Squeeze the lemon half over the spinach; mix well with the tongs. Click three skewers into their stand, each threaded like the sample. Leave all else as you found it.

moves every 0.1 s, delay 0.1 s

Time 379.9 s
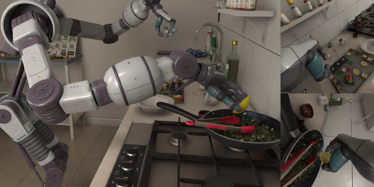C519 R586585463570557457552500585044t521523653i530588655m506588655e427575450 L540549653492598485410500545008t524462633i526422635m509446593e448553739

R502499467t504539488
R512500470t503538488i500475492m501486495
R519501474t503537489m501487496
R526500481t503537489i500475492m501486496
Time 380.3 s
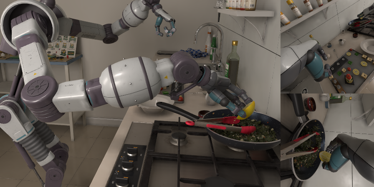C519 R588585450570558458552500585038t522527653i530585654m506586654e430573451 L540548653492599485410500545008t524462633i526422635m509446593e448553739

R530499487t503538488i499475492
R532499496i499475492m500485496
R533499504i499475492
R531499513t504539488i500475492
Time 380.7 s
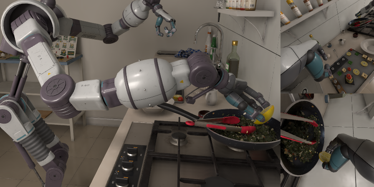C519 R601585445570558458552499585038t521527653i529584654m505585654e445573460 L540549653492599485410500545008t524462633i526422635m509446593e448553739

R527499521i500475492
R519499527i500475492
R512499531m501486495
R503499533t504540487i499475492
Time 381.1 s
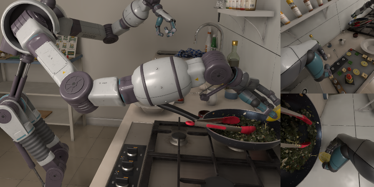C519 R611585455570558457552500585037t522527653i530583654m505585654e453574467 L540549653492599485410500545008t524462633i526422635m509446593e448553739

R496500533
R487501531
R480500527
R473500520
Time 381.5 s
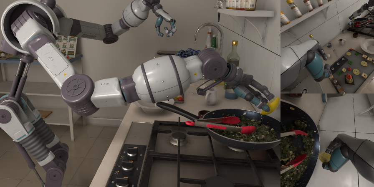C519 R608585468570557457553500585037t522527653i529583654m505584654e449578465 L540549653492598485410500545008t524462633i526422635m509446593e448553739

R469500513
R467500503
R467500496m501485495
R470500487
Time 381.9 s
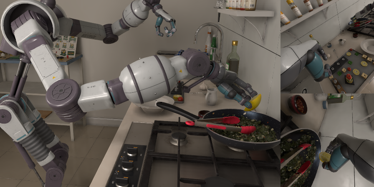C519 R595585472570557457553500585037t522527653i529583654m506584654e436578457 L540549653492598484410500545008t524462633i526422635m509446593e448553739

R475500482
R485500486
R495500494
hold
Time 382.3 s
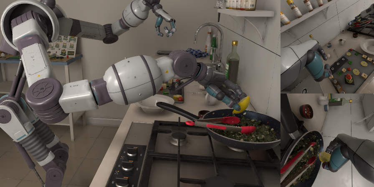C519 R586585467570557457552500585036t522527653i529583654m506584654e428576452 L540548653492599485410500545008t524462633i526422635m509446593e448553739

hold
hold
hold
Rt503538489i500476493m500487496
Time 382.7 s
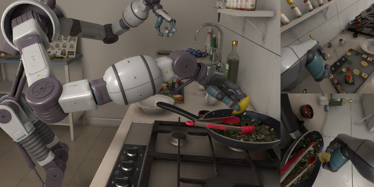C519 R586585467570557457552500585036t522527653i529583654m506584654e429575452 L540549653492599485410500545008t524462633i526422635m509446593e448553739

Rt502531492i500481495m500489497
Rt502525495i500485496m500491497
Rt501520497i500487497m501492498
Rt501518497i500489497m501493498
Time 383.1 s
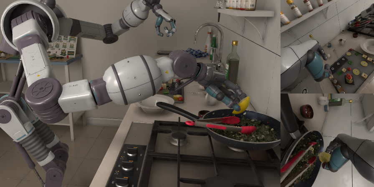C519 R586585467570558457552500585039t521525654i529584655m505584655e429575451 L540549653492599485410500545008t524462633i526422635m509446593e448553739

Rt501517497i500490498
Rt501516497i500491498m500494498
R498499494t502523496i500486497m500491498
R495500481t503536491i500478493m500487496
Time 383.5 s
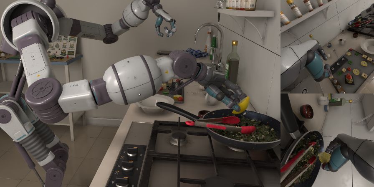C519 R586585467570558457552500585042t521522654i530585655m506585655e428575451 L540549653492599485410500545008t524462633i526422635m509446593e448553739

R496500471t504545486i500472490m501484494
R502499468
R509500471i499474491
R517500475
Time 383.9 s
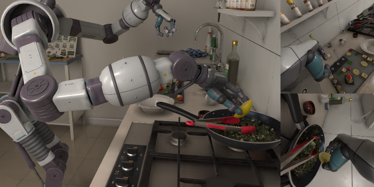C519 R586585455570557457552500585036t522526654i531582655m506583655e428572450 L540548653492599485410500545008t524462633i526422635m509446593e448553739

R522501481
R526500486
R527499492t504542486
R527499500
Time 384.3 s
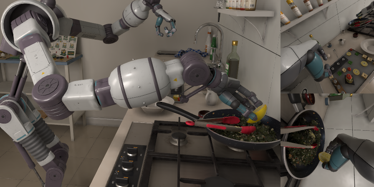C519 R594585448570558458552500585036t522526654i530582655m506583655e435573454 L540549653492599485410500545008t524462633i526422635m509446593e448553739

R526499507
R525499514
R519499515
R509499510
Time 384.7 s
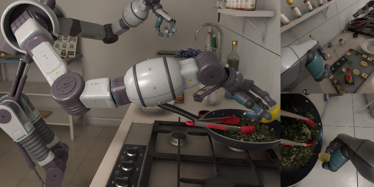C519 R605585450570558458552500585036t522527654i530582655m506583655e447573462 L540549653492599485410500545008t524462633i526422635m509446593e448553739

hold
hold
hold
hold
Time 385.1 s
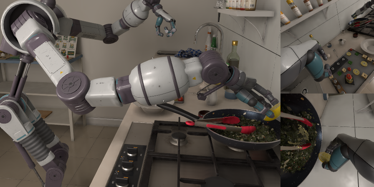C519 R607585452570558457552500585036t522527653i530582655m506583655e449573463 L540549653492599485410500545008t524462633i526422635m509446593e448553739

hold
R501501500
hold
R500500500
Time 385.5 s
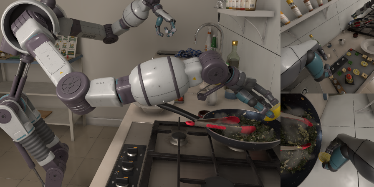C519 R608585452570558457552500585035t522527653i530582655m506583655e450573464 L540549653492599485410500545008t524462633i526422635m509446593e448553739

hold
hold
hold
Rt503539488i500476492
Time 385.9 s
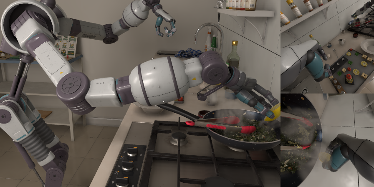C519 R608585452570557457552500585035t522527653i530582655m506583655e450573464 L540549653492599485410500545008t524462633i526422635m509446593e448553739

Rt502532491i500480494m500488496
Rt501526494i499484496m500490497
Rt501521496i499487497m500492498
Rt501518497i499489498m500492498
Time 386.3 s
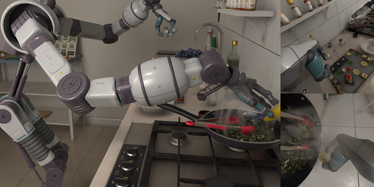C519 R608585452570557457552500585038t522525654i530583655m505584655e450573464 L540549653492599485410500545008t524462633i526422635m509446593e448553739

Rt501517497i500489498m500493498
Rt500517497i500490498
Rt500516498m501493498
Rt500515498i500491498m501494498
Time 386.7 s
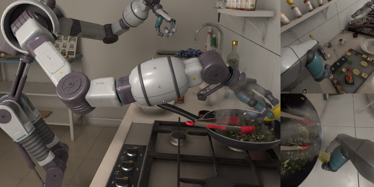C519 R608585452570557457552500585041t522523654i530584656m505584656e450573464 L540549653492599485410500545008t524462633i526422635m509446593e448553739

R500499500
Rt500515498
hold
Ri500492498
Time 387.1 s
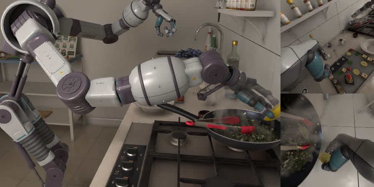C519 R608585452570557457552500585042t522522654i530584656m506584656e450573464 L540549653492599485410500545008t524462633i526422635m509446593e448553739

hold
Rt500517498i500491498
R503500509t501527495i499484496m500490497
R506500520t503540489i499476492m500486495
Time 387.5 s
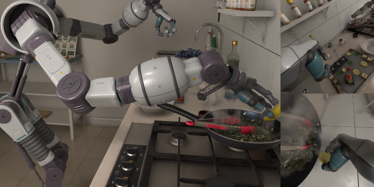C519 R608585452570558457552500585043t521521655i530584656m506584656e450574464 L540549653492599485410500545008t524462633i526422635m509446593e448553739

R504500528t504547485i499471490m500483494
R498500529
R490500526
R484499523
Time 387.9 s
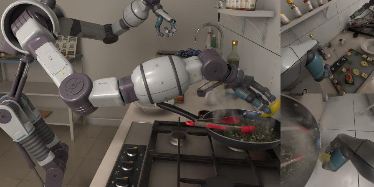C519 R609585462570558457552500585036t522526654i530582655m505583655e450575465 L540549653492599485410500545008t524462633i526422635m509446593e448553739

R478499518
R475500515
R472500508t504543486
R470500501
